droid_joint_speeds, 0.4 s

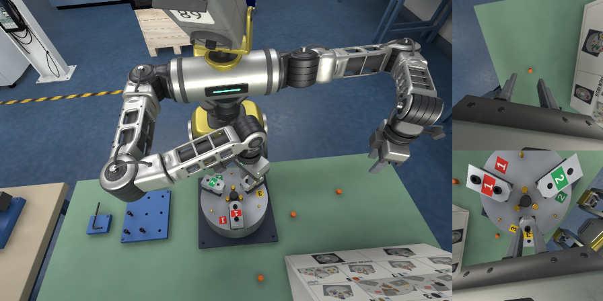R joints 86 8 -83 115 -91 98 159, 283 36 156, 0 0 -100, -79 -62 0, 20. L joints 106 98 -96 126 -86 100 -82, 289 400 181, 0 0 -100, 93 -36 0, 42. Torso joints 394. Base. Camera 610 -21 757, -59 0 -81, 9 99 -6

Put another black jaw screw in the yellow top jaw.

[-0.01, 0.60, 0.09, 0.34, 0.07, 0.03, -1.41, 0.78, 0.00, 0.00, 0.00, 0.00, 0.00, 0.00, 0.00, 0.62, 0.000, 0.000, 0.000, 0.000]
